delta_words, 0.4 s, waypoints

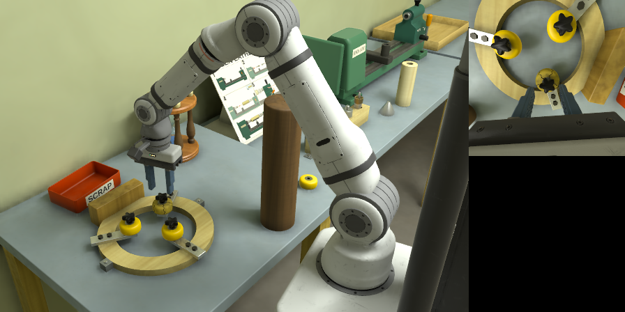R -190 728 1049, 0 100 0, -93 0 37, 42. Base. Camera 837, 0 52 85, 100 0 0

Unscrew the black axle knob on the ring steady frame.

R right 1 down 33 away 1 tipaway 0 B500500500
